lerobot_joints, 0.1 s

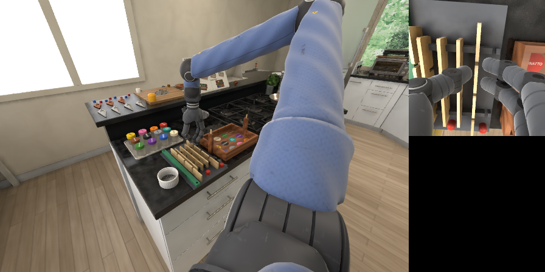R joints -1 122 -13 115 -62 23 -133, 524 -675 84, 1 1 -100, -32 -95 -1, 13, tips 0 -19 176, 15 17 178, -15 17 178. Torso joints 625. Base. Head -59 31. Camera 100 -86 543, 44 -73 -52, -86 -52 0
{"j1.pos": -1.2, "j2.pos": 122.3, "j3.pos": -13.0, "j4.pos": 115.2, "j5.pos": -62.1, "j6.pos": 22.9, "j7.pos": -133.3, "grip.pos": 8, "thumb_x.pos": 0.0, "thumb_y.pos": -18.5, "thumb_z.pos": 176.4, "index_x.pos": 15.2, "index_y.pos": 17.0, "index_z.pos": 178.2, "middle_x.pos": -15.2, "middle_y.pos": 16.6, "middle_z.pos": 178.2, "t1.pos": 624.5, "forward.pos": 0.0, "left.pos": 0.0, "turn_left.pos": 0.0, "pan.pos": -58.9, "tilt.pos": 31.1}

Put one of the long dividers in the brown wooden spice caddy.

{"j1.pos": -0.6, "j2.pos": 121.9, "j3.pos": -13.9, "j4.pos": 115.8, "j5.pos": -61.9, "j6.pos": 22.2, "j7.pos": -133.2, "grip.pos": 8, "thumb_x.pos": 0.0, "thumb_y.pos": -18.8, "thumb_z.pos": 176.5, "index_x.pos": 15.2, "index_y.pos": 16.5, "index_z.pos": 178.4, "middle_x.pos": -15.2, "middle_y.pos": 16.6, "middle_z.pos": 178.4, "t1.pos": 624.5, "forward.pos": 0.0, "left.pos": 0.2, "turn_left.pos": 0.0, "pan.pos": -58.9, "tilt.pos": 31.1}
